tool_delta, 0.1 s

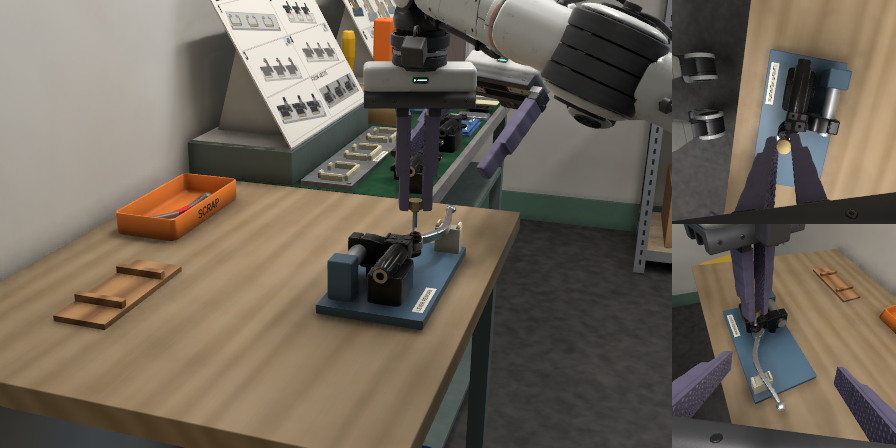R 152 318 1121, -58 66 -48, -63 0 77, 128. L 97 339 1000, 0 100 0, -100 0 3, 17. Base. Camera 455, 0 35 94, 100 0 0

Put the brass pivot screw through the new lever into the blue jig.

R500500500500500500499 L500500513500500500492 B500500500
